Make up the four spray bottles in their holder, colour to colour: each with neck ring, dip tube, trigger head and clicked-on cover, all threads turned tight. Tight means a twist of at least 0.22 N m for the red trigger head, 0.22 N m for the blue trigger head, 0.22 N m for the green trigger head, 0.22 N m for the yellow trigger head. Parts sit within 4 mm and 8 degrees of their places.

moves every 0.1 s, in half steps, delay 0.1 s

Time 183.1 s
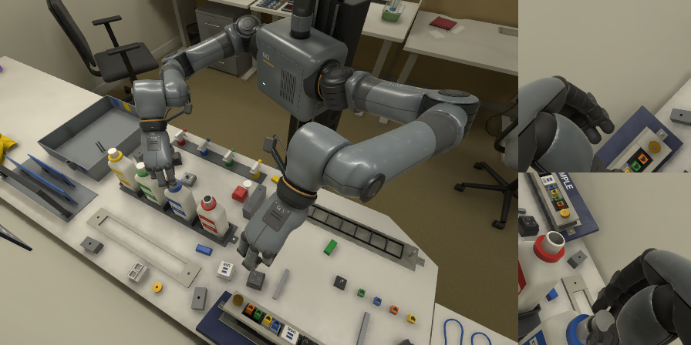C553 R440642355497600494515494401018t516529624i525564625m506563625r487542558e427625466 L503620297500600500565500576038t517481624i526426625m506427625r487460567e597587355

Rt500492500r500498506 Lr500500501
Rr500499506 Lm500499500r500500501
Ri500501500r500499504
Lr500500499
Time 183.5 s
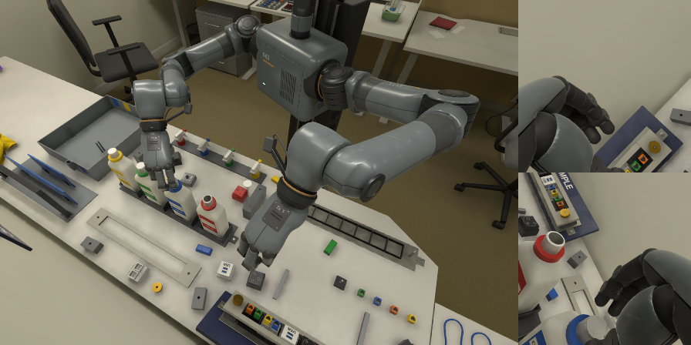C553 R440642355497600494515494401037t516520624i526574625m506573625r487540564e427625466 L503620297500600500564500576037t517480624i526427625m506427624r487460567e597587355

hold
Rr500500501
L500498500
R500498500
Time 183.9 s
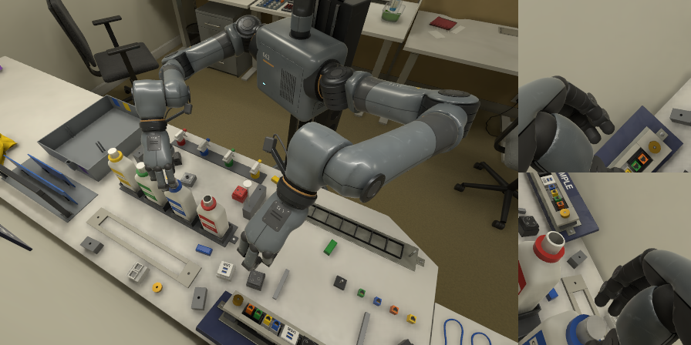C553 R440642355497600494515494401037t516520624i526573625m506574625r487540566e427625466 L503620297500600500564500576037t517480624i526427625m506427624r487460566e597587355

R498496502 L498500504
R495482510 L497506520500502500500
R487470523 L494514538500504500500
R469468552502500498500e480488539 L492522563500506500500
